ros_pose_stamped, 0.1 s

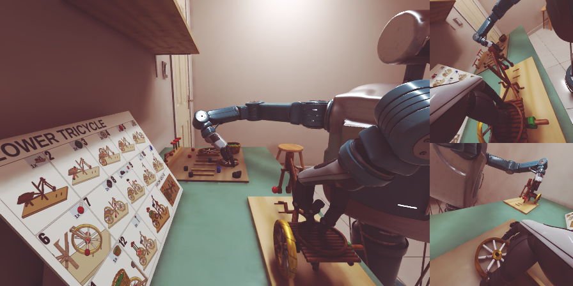R 282 -529 822, -38 19 -91, 46 89 0, 61, tips 15 -7 124, 15 95 125, 6 43 74. L 579 -75 892, 0 0 -100, 29 96 0, 0, tips 15 -38 125, 16 -58 125, 6 -44 74. Base. Camera 923 10 1121, -69 -67 -25, -69 72 -1
right_pose: {position: {x: 0.2816, y: -0.5285, z: 0.8219}, orientation: {x: -0.231, y: -0.949, z: -0.049, w: 0.210}}
right_gripper: {position: 0.0607}
right_thumb: {thumb_x: 0.0151, thumb_y: -0.0067, thumb_z: 0.1239}
right_index: {index_x: 0.0150, index_y: 0.0946, index_z: 0.1248}
right_middle: {middle_x: 0.0060, middle_y: 0.0434, middle_z: 0.0744}
left_pose: {position: {x: 0.5791, y: -0.0748, z: 0.8921}, orientation: {x: 0.146, y: 0.989, z: 0.000, w: 0.001}}
left_gripper: {position: 0.0000}
left_thumb: {thumb_x: 0.0152, thumb_y: -0.0385, thumb_z: 0.1248}
left_index: {index_x: 0.0161, index_y: -0.0577, index_z: 0.1254}
left_middle: {middle_x: 0.0062, middle_y: -0.0435, middle_z: 0.0743}
base: {forward: 0.0000, left: 0.0000, turn_left: 0.000}

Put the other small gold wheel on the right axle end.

right_pose: {position: {x: 0.2822, y: -0.5286, z: 0.8216}, orientation: {x: -0.231, y: -0.949, z: -0.049, w: 0.210}}
right_gripper: {position: 0.0457}
right_thumb: {thumb_x: 0.0150, thumb_y: 0.0006, thumb_z: 0.1254}
right_index: {index_x: 0.0150, index_y: 0.0853, index_z: 0.1259}
right_middle: {middle_x: 0.0060, middle_y: 0.0434, middle_z: 0.0724}
left_pose: {position: {x: 0.5795, y: -0.0749, z: 0.8870}, orientation: {x: 0.147, y: 0.989, z: 0.000, w: 0.000}}
left_gripper: {position: 0.0004}
left_thumb: {thumb_x: 0.0151, thumb_y: -0.0373, thumb_z: 0.1252}
left_index: {index_x: 0.0160, index_y: -0.0584, index_z: 0.1256}
left_middle: {middle_x: 0.0062, middle_y: -0.0436, middle_z: 0.0736}
base: {forward: 0.0002, left: 0.0000, turn_left: 0.000}
